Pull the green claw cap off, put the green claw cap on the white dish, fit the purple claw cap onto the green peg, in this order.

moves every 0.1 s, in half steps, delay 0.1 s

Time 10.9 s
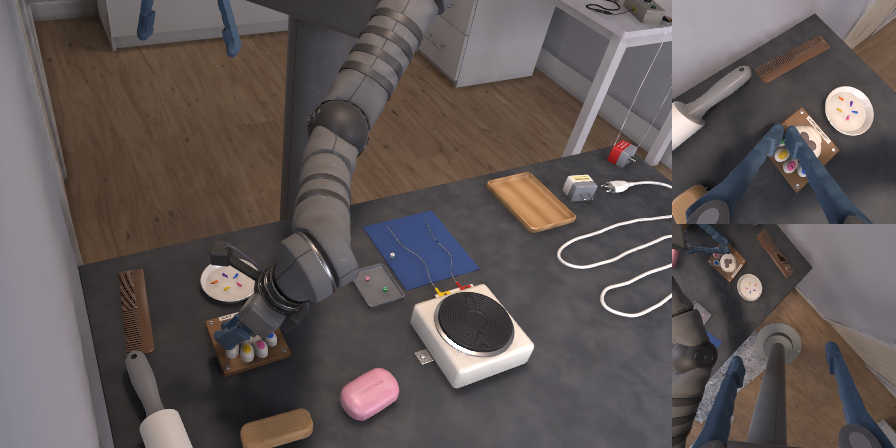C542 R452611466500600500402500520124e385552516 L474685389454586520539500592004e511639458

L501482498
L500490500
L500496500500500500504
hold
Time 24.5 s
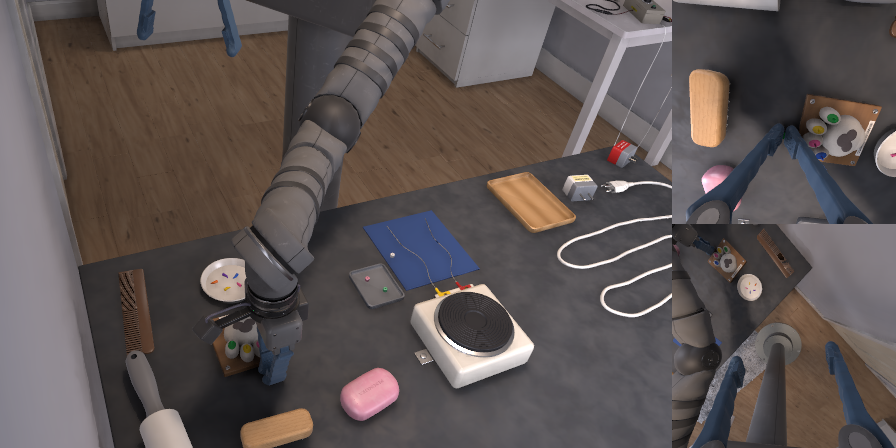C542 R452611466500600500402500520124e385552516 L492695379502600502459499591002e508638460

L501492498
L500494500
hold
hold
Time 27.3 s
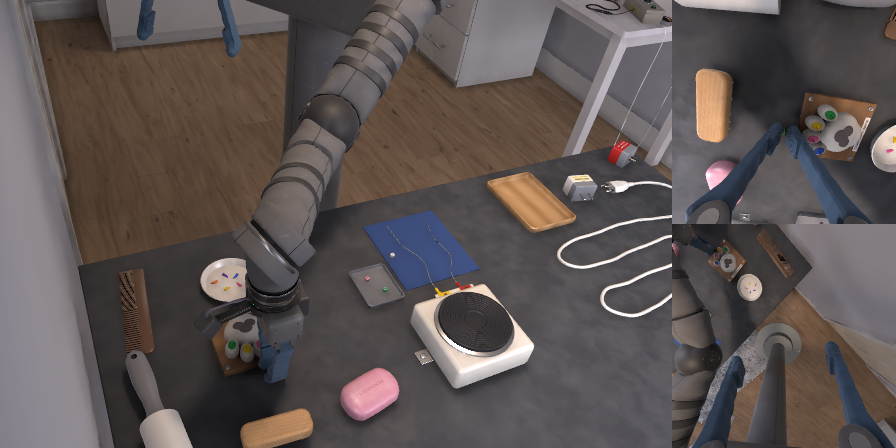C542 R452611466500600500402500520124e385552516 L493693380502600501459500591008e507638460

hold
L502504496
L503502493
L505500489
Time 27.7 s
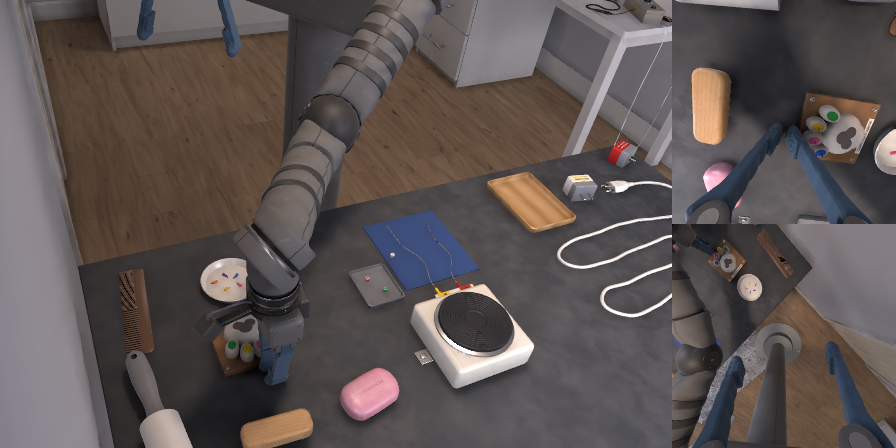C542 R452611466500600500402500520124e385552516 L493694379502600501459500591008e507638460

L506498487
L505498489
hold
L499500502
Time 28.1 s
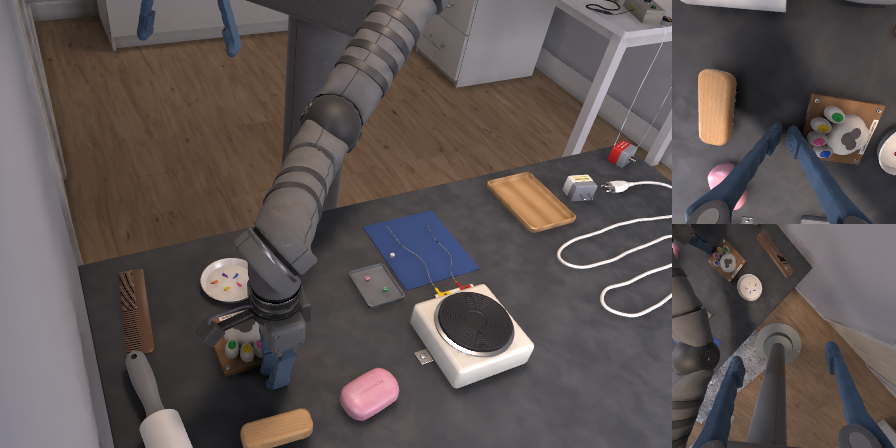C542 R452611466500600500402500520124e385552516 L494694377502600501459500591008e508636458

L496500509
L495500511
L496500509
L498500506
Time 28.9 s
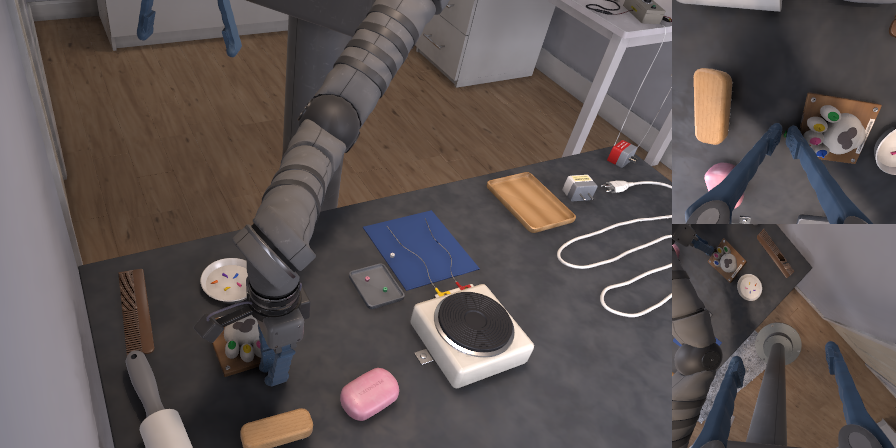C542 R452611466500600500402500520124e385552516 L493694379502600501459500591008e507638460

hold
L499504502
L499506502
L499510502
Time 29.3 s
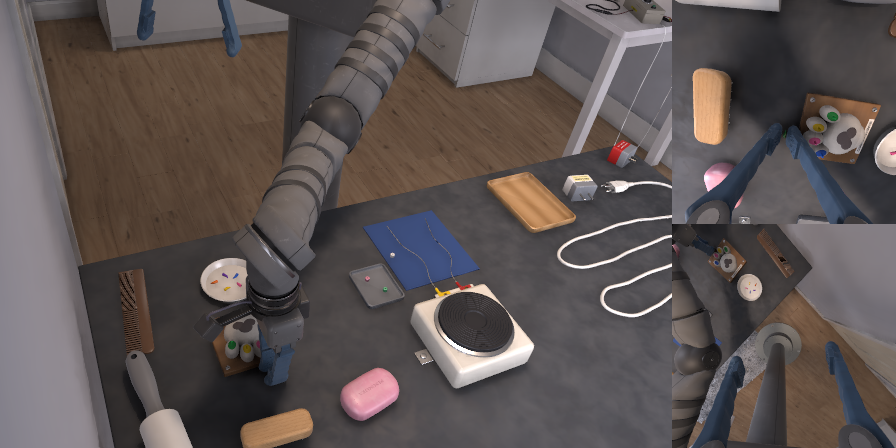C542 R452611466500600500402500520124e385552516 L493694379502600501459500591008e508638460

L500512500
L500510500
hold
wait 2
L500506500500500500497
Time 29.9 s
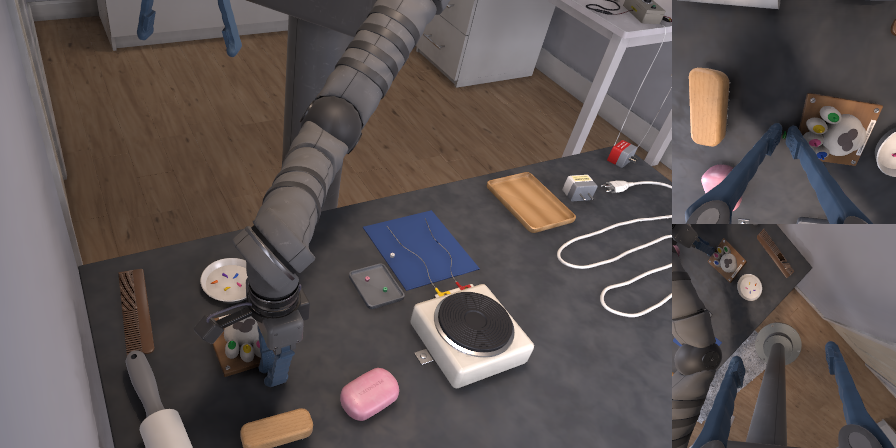C542 R452611466500600500402500520124e385552516 L493695380502600501459500591008e508638460

hold
hold
hold
hold
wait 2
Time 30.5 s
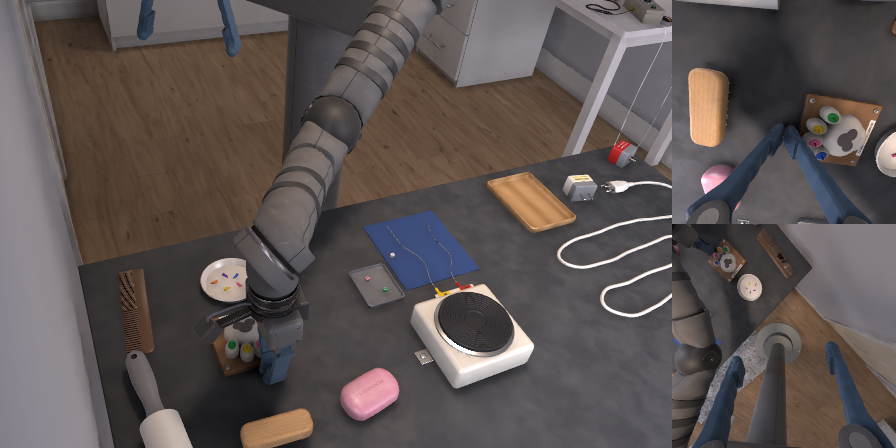C542 R452611466500600500402500520124e385552516 L493695380502600501459500591000e508638460

hold
L502502501
L502498501
L502494501
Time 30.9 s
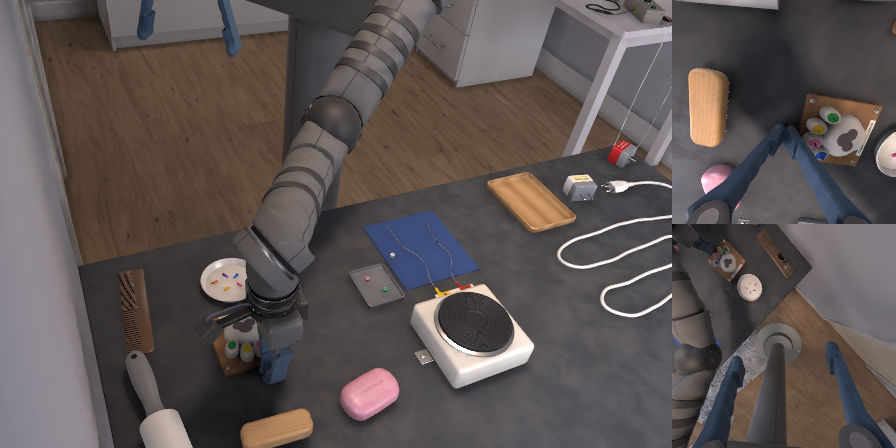C542 R452611466500600500402500520124e385552516 L493695380502600501459500591000e508638460

hold
L500494500
L498496499500500500506
hold
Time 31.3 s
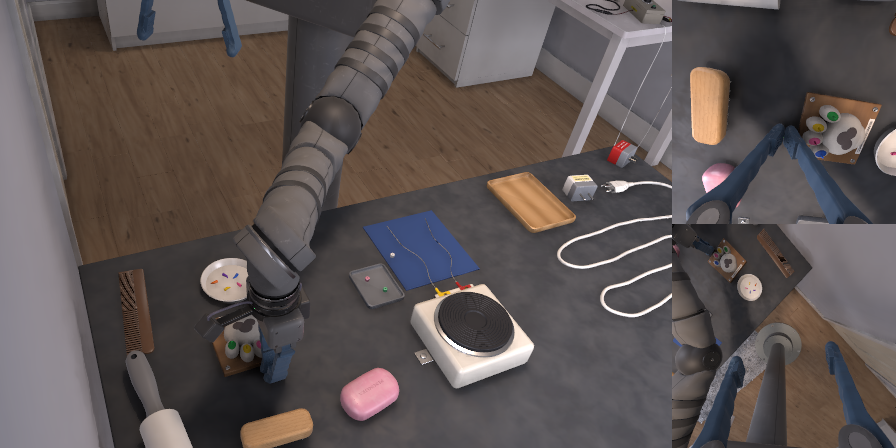C542 R452611466500600500402500520124e385552516 L493694380502600501459500591001e508638460

hold
hold
L500500500500500500506
hold
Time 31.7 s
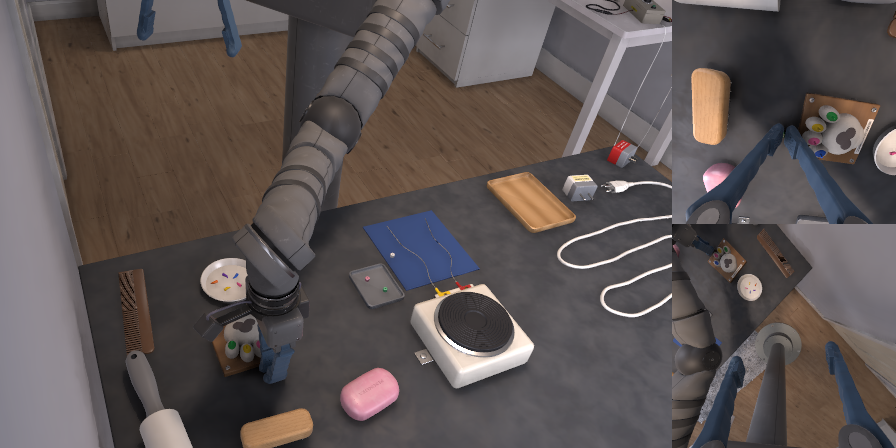C542 R452611466500600500402500520124e385552516 L493694380502600501459500591007e508638460

hold
L503502499
L503504499
L503504497
L502504494
L503502493
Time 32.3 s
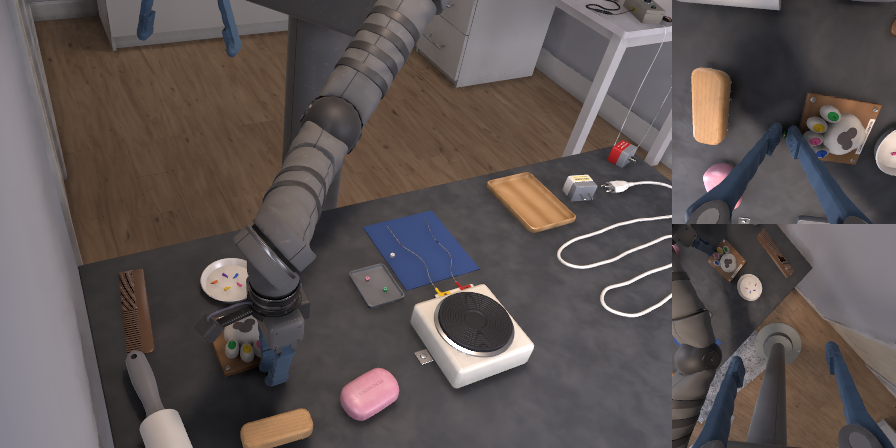C542 R452611466500600500402500520124e385552516 L493695379502600501459500591008e508638460

L503500493
L503500493
L502500496
L499500502500506500500
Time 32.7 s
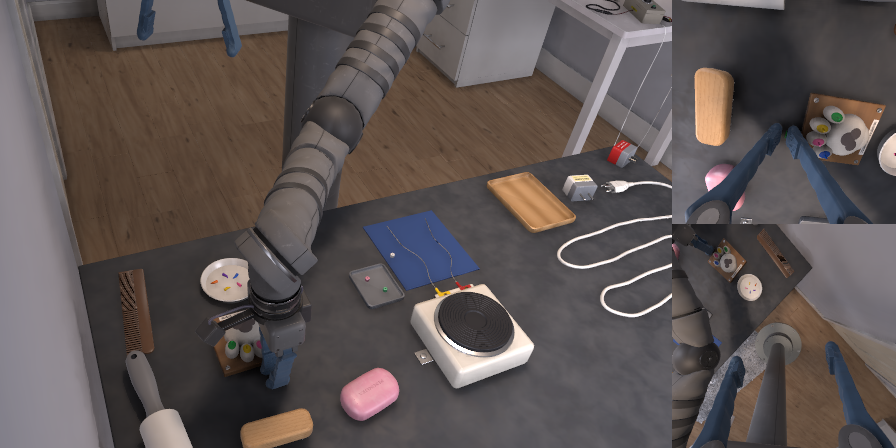C542 R452611466500600500402500520124e385552516 L494695378502600501459500591008e509637459

L494500508500512500500
hold
hold
L499504502
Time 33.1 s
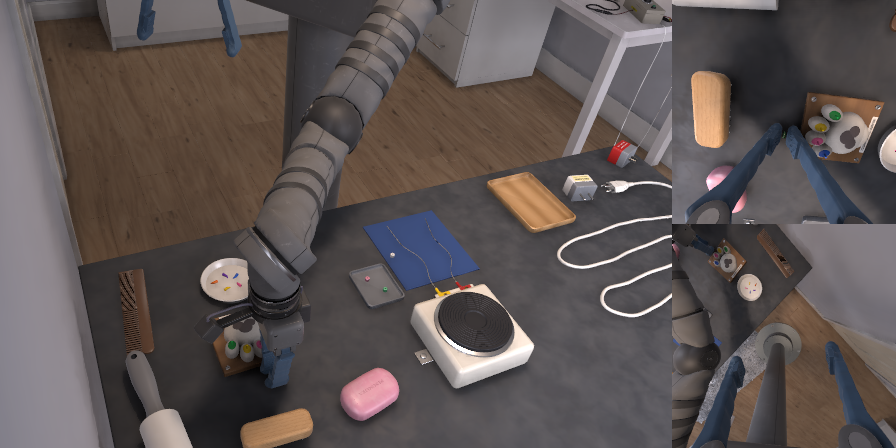C542 R452611466500600500402500520124e385552516 L493695379502600501463500593008e508638460

L502508501
hold
hold
hold
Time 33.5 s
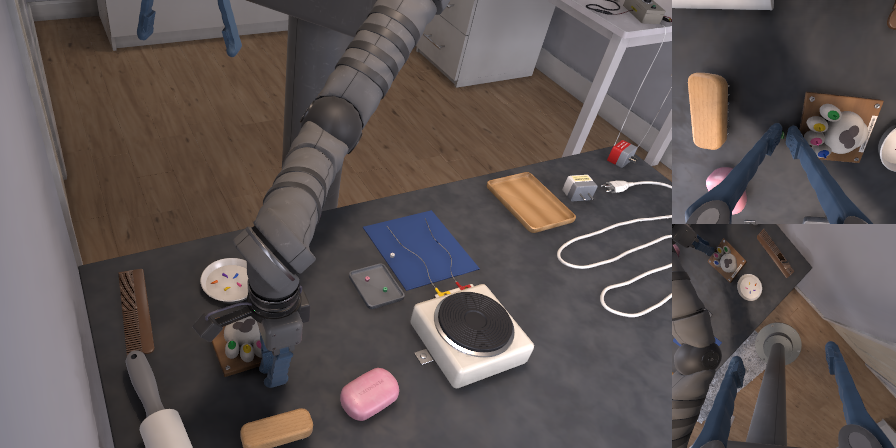C542 R452611466500600500402500520124e385552516 L493695379502600501464500593008e508638460

L500506500500500500497
hold
L500506500500500500497
hold
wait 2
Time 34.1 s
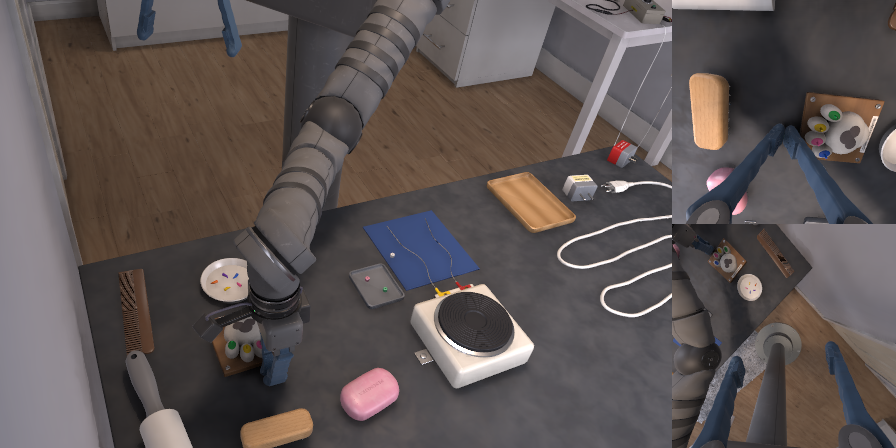C542 R452611466500600500402500520124e385552516 L493695379502600501464500593000e508638460

hold
hold
hold
L500502504
L500498504
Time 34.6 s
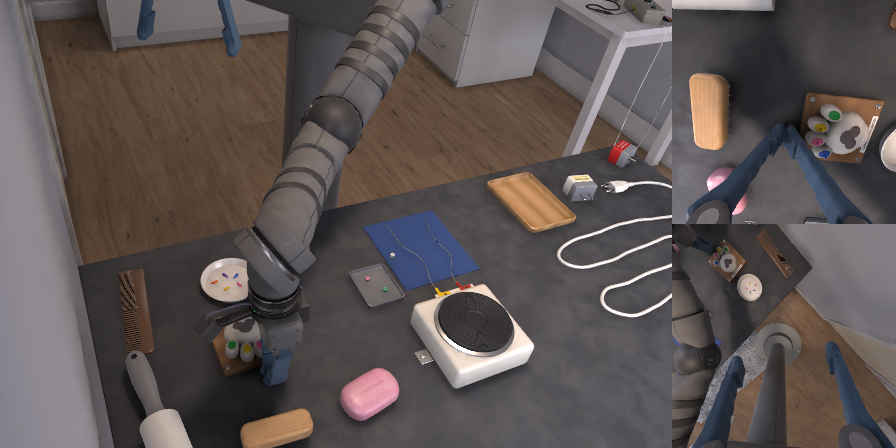C542 R452611466500600500402500520124e385552516 L493695379502600501464500593000e508638460

L501496503
L500494500
hold
L500496500
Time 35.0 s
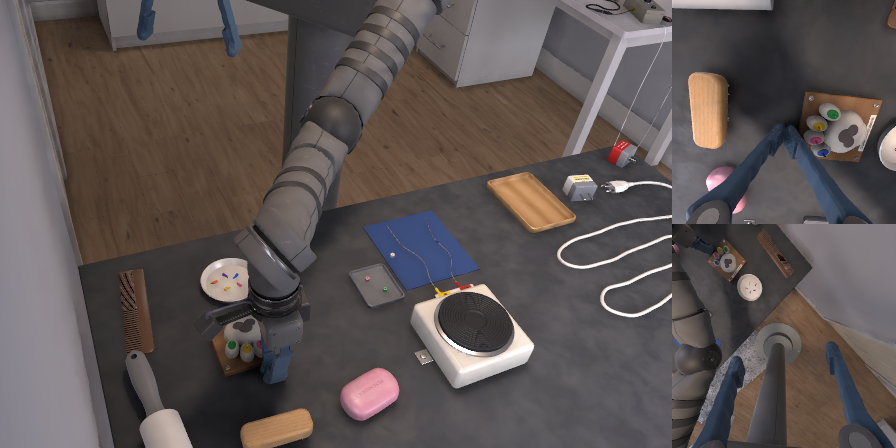C542 R452611466500600500402500520124e385552516 L493694379502600501464500593000e508638460

hold
L500500500500500500505
L500500500
hold
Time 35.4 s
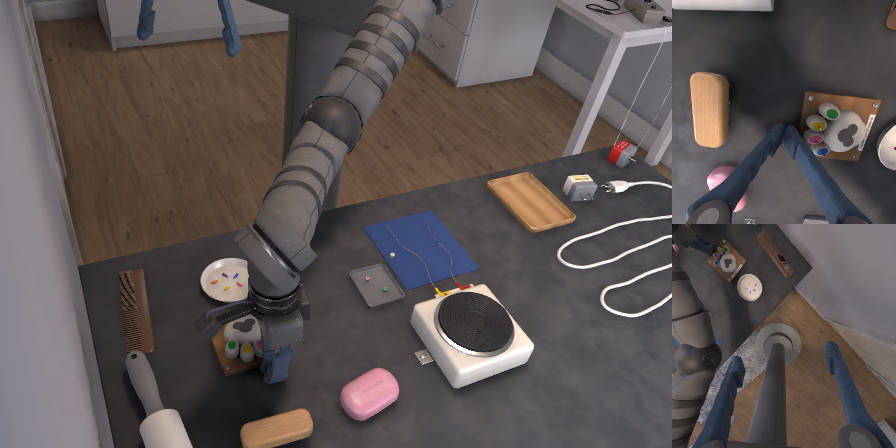C542 R452611466500600500402500520124e385552516 L493694379502600501464500593002e508638460

hold
L500500500
hold
L500500500500500500507
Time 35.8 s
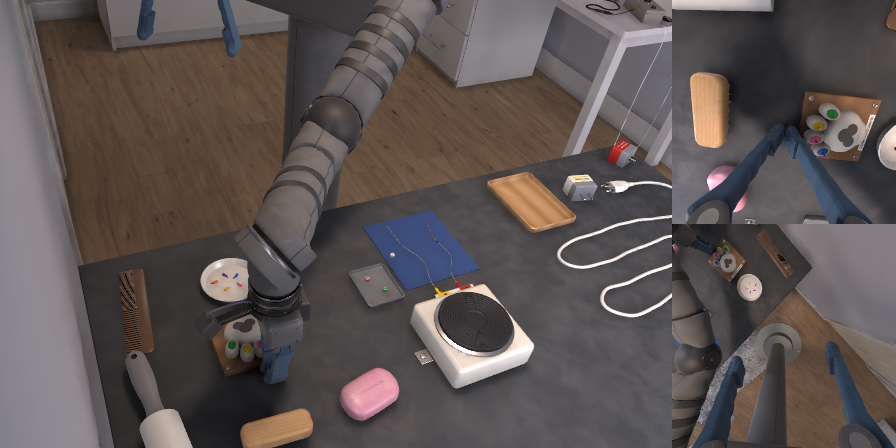C542 R452611466500600500402500520124e385552516 L493694379502600501464500593002e508638460

hold
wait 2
L499500502498504506500
L501500503495508511500
L500502504
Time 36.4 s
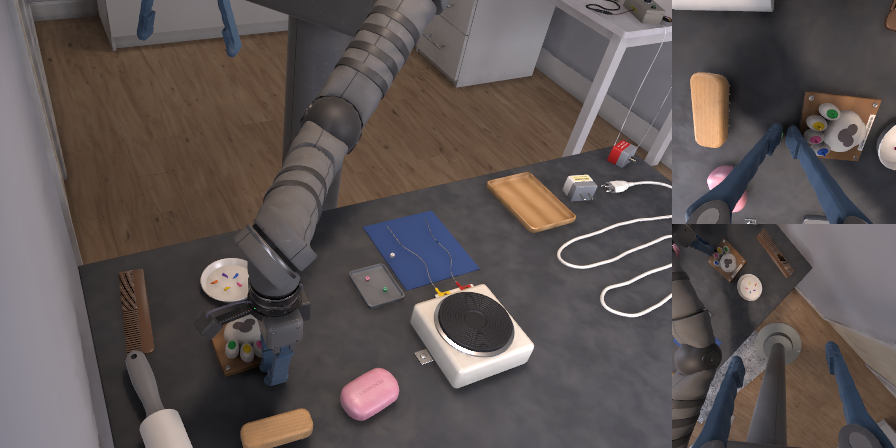C542 R452611466500600500402500520124e385552516 L493694380500600500465500594007e508639461

L499504502497504507500
L500508500
L500512500
hold
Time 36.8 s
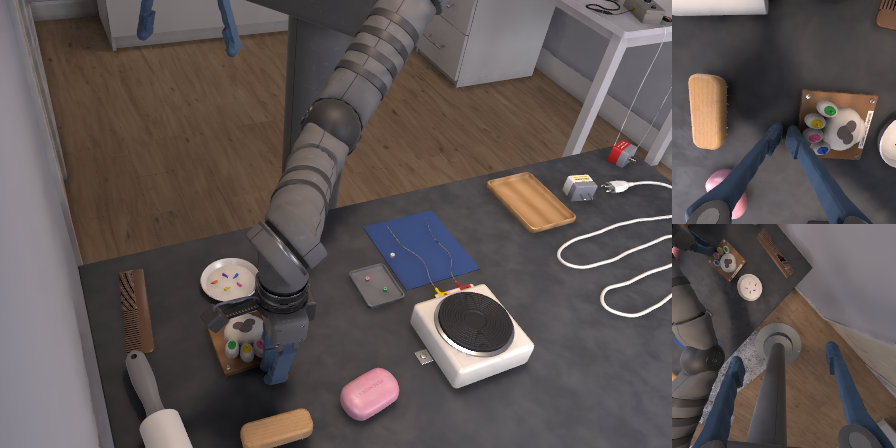C542 R452611466500600500402500520124e385552516 L493695380497600499467500594007e508641462

hold
hold
hold
hold
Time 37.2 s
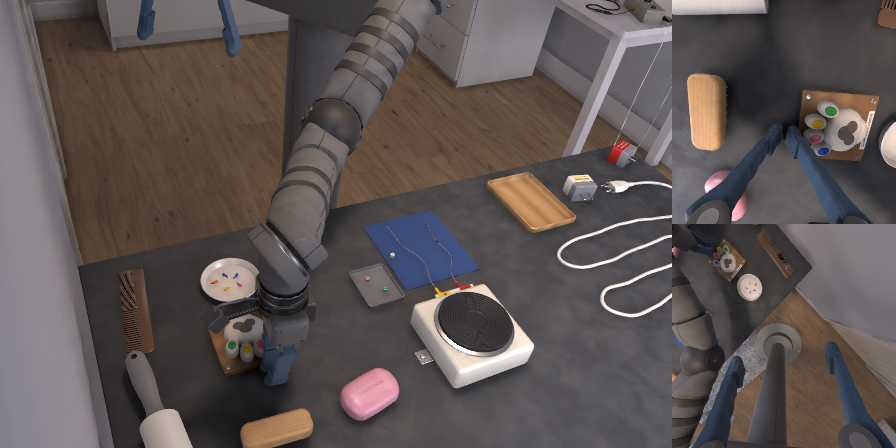C542 R452611466500600500402500520124e385552516 L493695380497600499467500594007e508641462

L500508500500500500497
hold
hold
hold
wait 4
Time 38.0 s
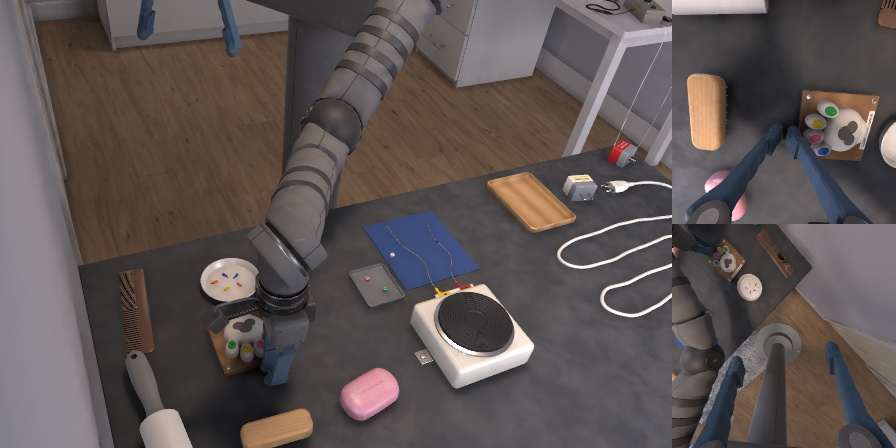C542 R452611466500600500402500520124e385552516 L493695380497600499467500594002e508641462

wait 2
L500502500
L500498500
L500494500
hold
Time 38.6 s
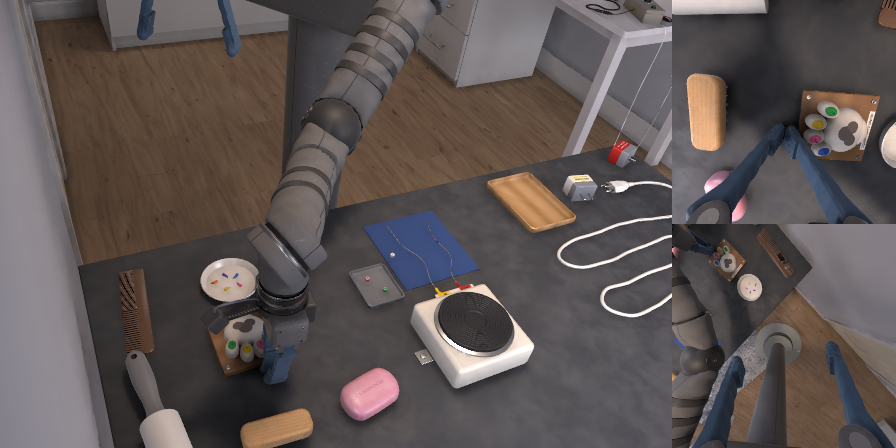C542 R452611466500600500402500520124e385552516 L493695380497600499467500594001e508641462

L500494500
hold
hold
hold
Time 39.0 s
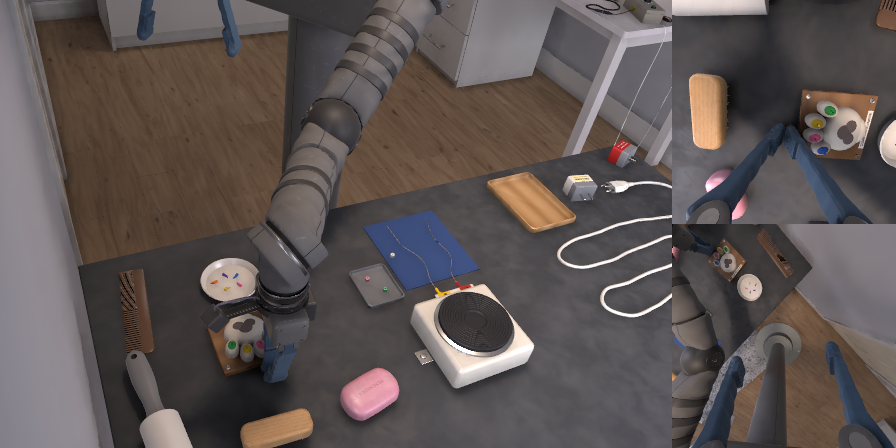C542 R452611466500600500402500520124e385552516 L493694380497600499467500594000e508641462

L500496500
L500494500
hold
hold
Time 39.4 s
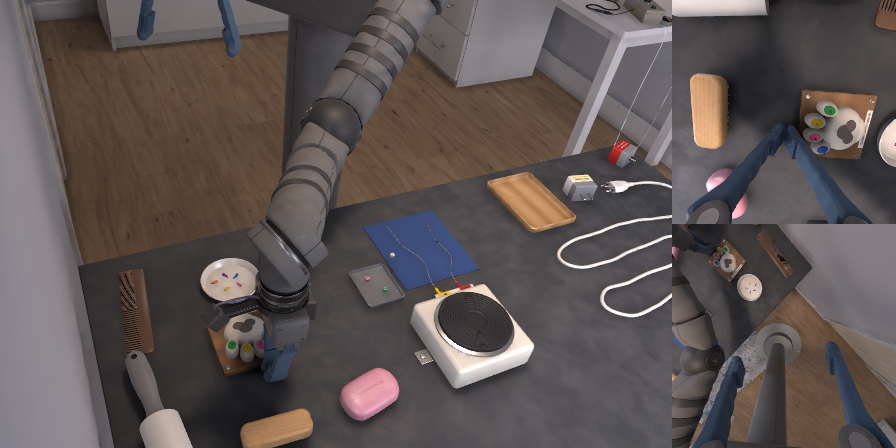C542 R452611466500600500402500520124e385552516 L493694380497600499467500594000e508640462

hold
hold
L500500500500500500506
hold
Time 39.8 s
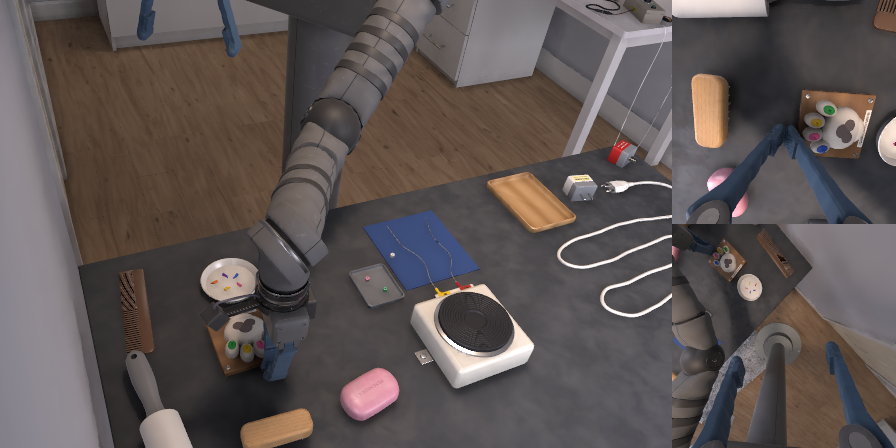C542 R452611466500600500402500520124e385552516 L493694380497600499467500594000e508640462

hold
hold
hold
L500502500500500500507
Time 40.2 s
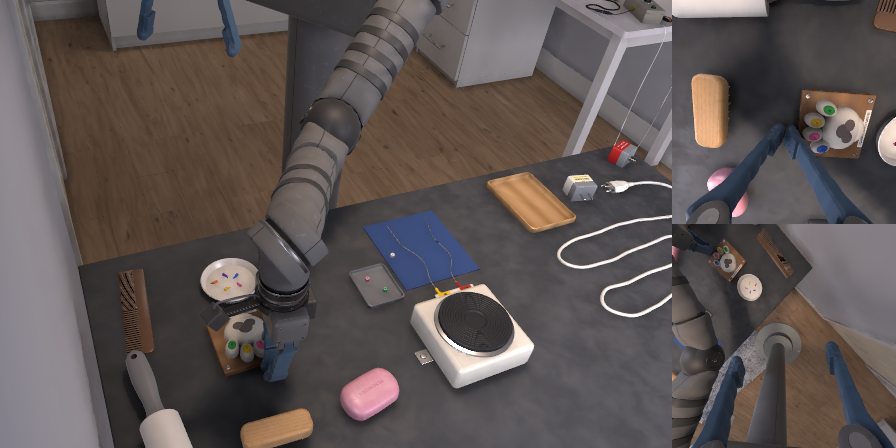C542 R452611466500600500402500520124e385552516 L493694380497600499467500594002e508640462

hold
hold
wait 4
L506504501
L511506500501502498500
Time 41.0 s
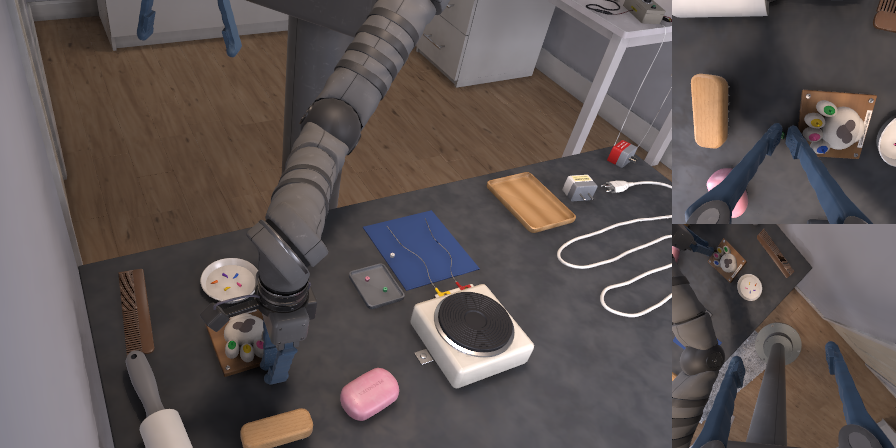C542 R452611466500600500402500520124e385552516 L493694380497600499467500594008e508640462

L512508497
L509504493
L507502490
L505500489
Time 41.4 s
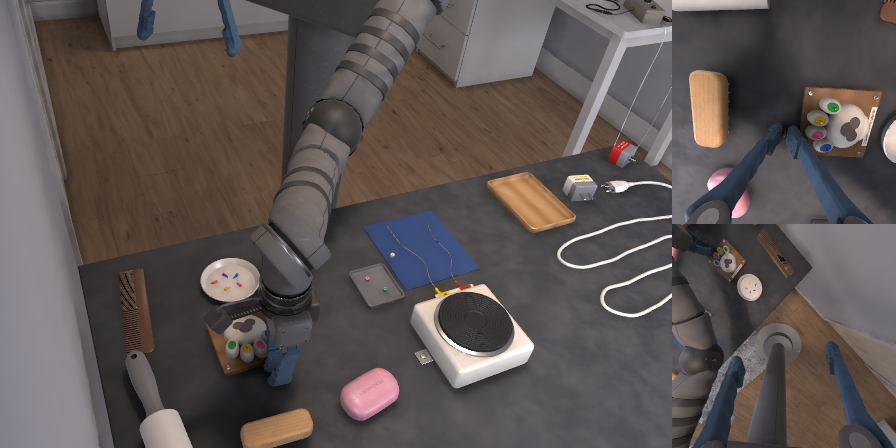C542 R452611466500600500402500520124e385552516 L495695379497600499468500595008e509640461

hold
L502502494500502500500
L499502502500508500500
L497500507500514500500
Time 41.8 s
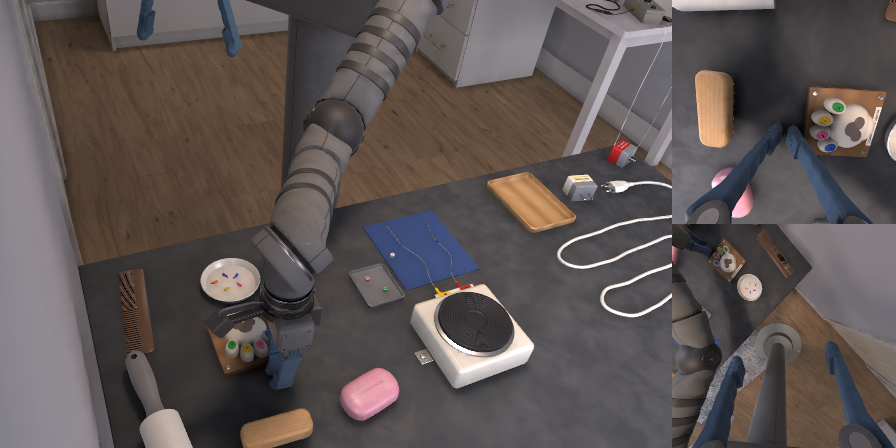C542 R452611466500600500402500520124e385552516 L495695378498600499468500595008e509640460

L496500509500514500500
L498500506
L499504502
L500508500
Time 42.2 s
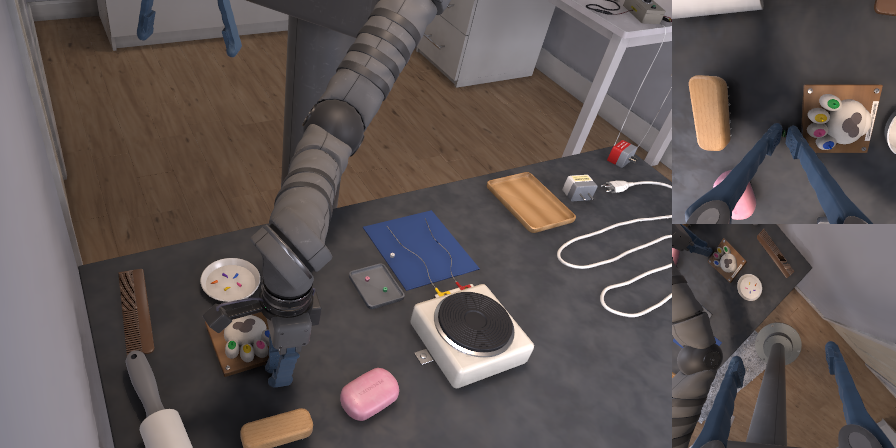C542 R452611466500600500402500520124e385552516 L495695379498600499474500597008e509640461

L500508500
hold
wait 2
L499500502500508500500
L499494502500514500500
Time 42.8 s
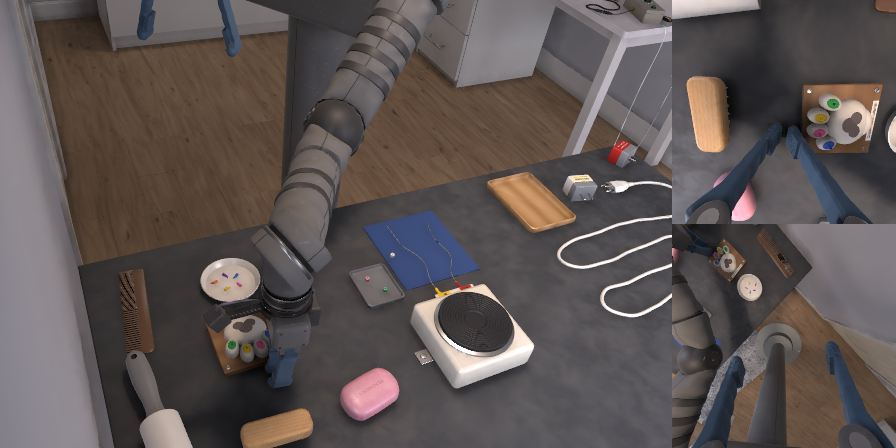C542 R452611466500600500402500520124e385552516 L495695379498600499475500597008e509640461

L499496502500514500500
L499498502
L499506502
L500510500
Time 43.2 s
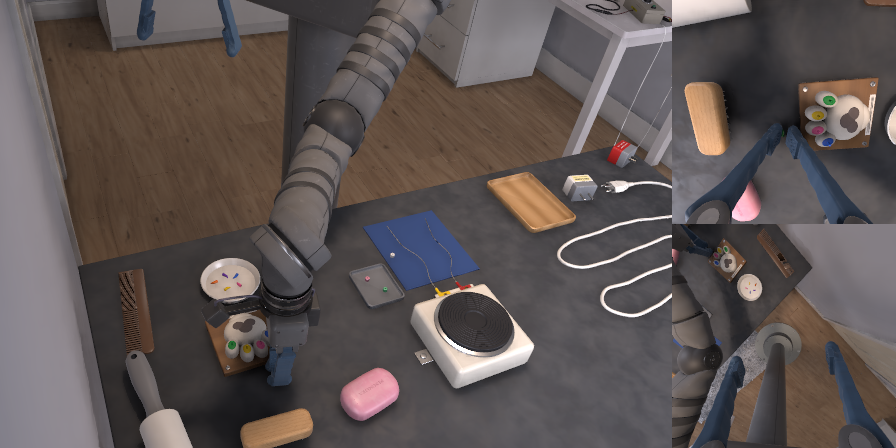C542 R452611466500600500402500520124e385552516 L495695379498600500481500598008e509641461

hold
hold
hold
L500506500500500500497
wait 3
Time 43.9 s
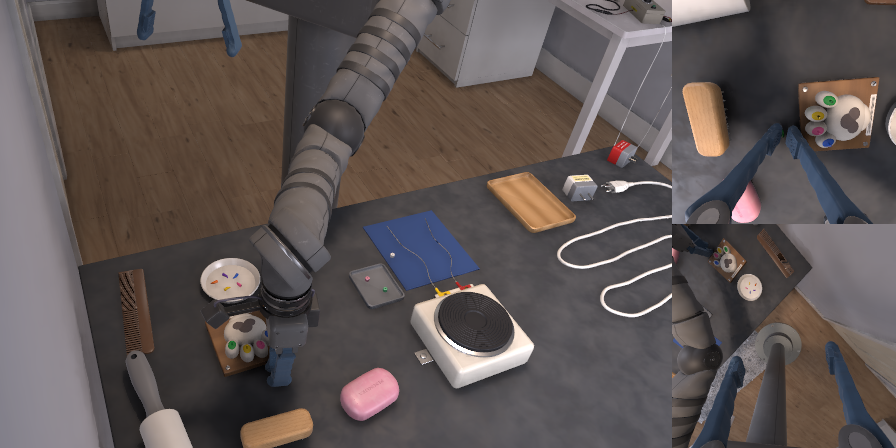C542 R452611466500600500402500520124e385552516 L495695379498600500481500598008e509640461

hold
hold
hold
hold
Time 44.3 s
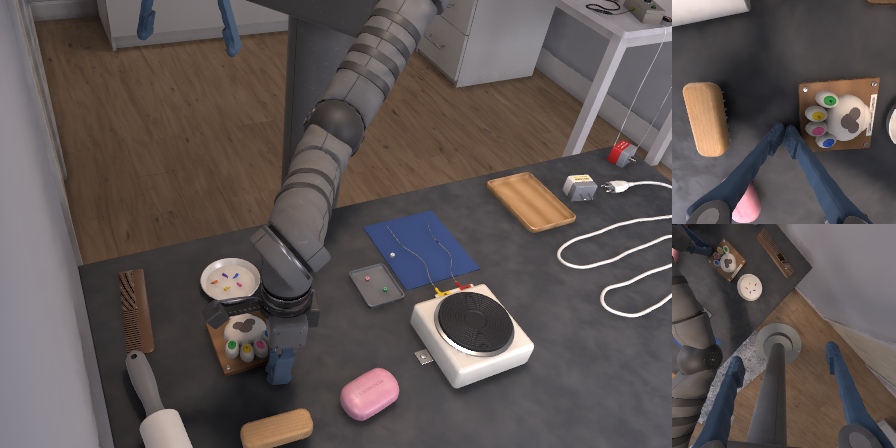C542 R452611466500600500402500520124e385552516 L495695379498600500481500598001e509641461

L500502500
L500498500
L500496500
L500494500
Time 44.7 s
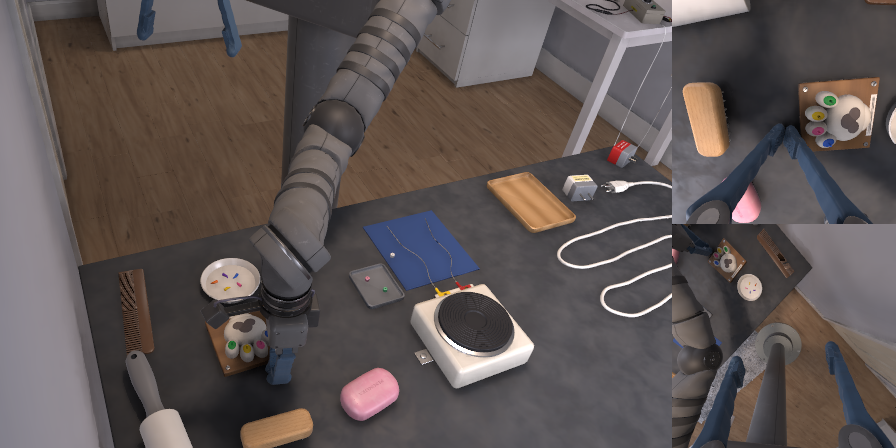C542 R452611466500600500402500520124e385552516 L495695379498600500481500598001e509640461

L500494500
hold
hold
hold
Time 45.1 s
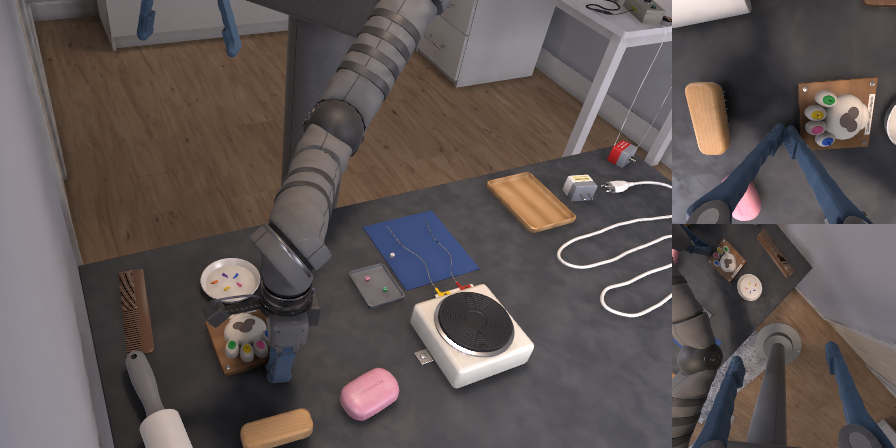C542 R452611466500600500402500520124e385552516 L495694379498600500481500598000e509640461

L500496500
hold
L500496500
hold
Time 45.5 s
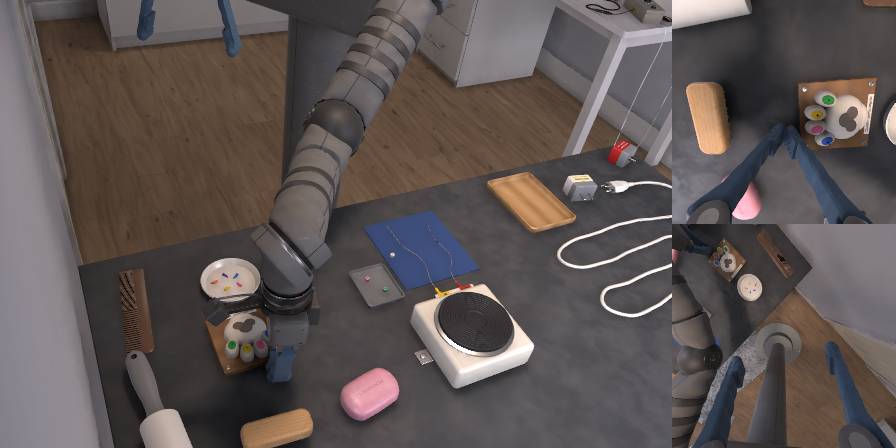C542 R452611466500600500402500520124e385552516 L495694379498600500481500598000e509640461

L500498500500500500506
hold
hold
hold
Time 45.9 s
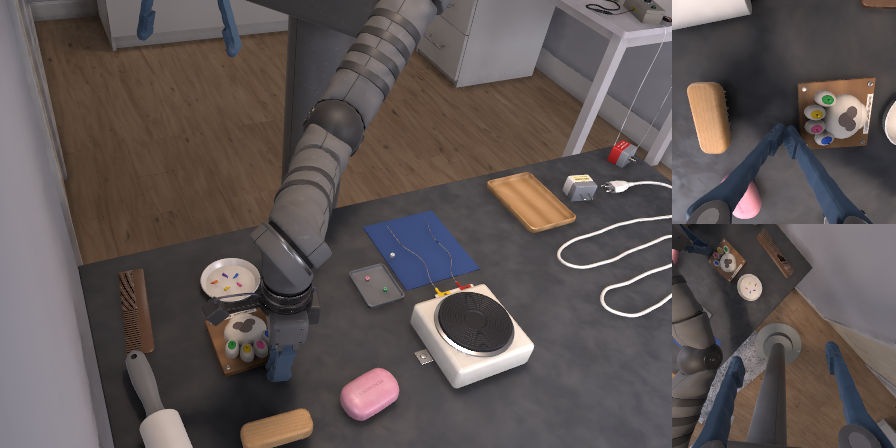C542 R452611466500600500402500520124e385552516 L495694379498600500481500598000e509640461

hold
hold
L500502500
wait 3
L500502500
L500504500
L500506500
